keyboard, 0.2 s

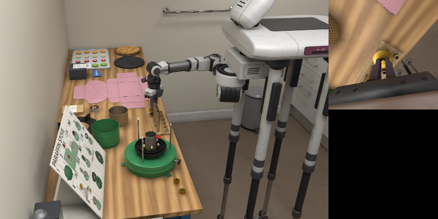R -43 925 1706, 0 100 0, 56 0 83, 13. Base. Camera 1768, 1 48 88, 100 -1 0

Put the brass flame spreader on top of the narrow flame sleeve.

> r46 s1 x12
